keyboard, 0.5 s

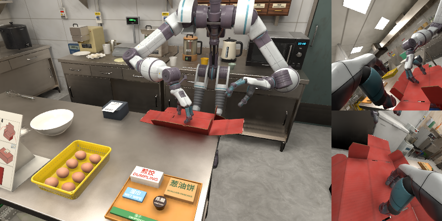R 91 637 1070, -4 100 8, 51 9 -85, 65, tips 21 15 153, 29 101 154, 6 101 154. L 348 483 979, -66 74 -16, 72 68 16, 87, tips 21 -4 153, 30 -112 155, 6 -112 155. Base. Camera 1464, -1 49 87, 100 2 0

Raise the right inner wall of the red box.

R> z2 L> a6 f12 s3 i1 e6 l19
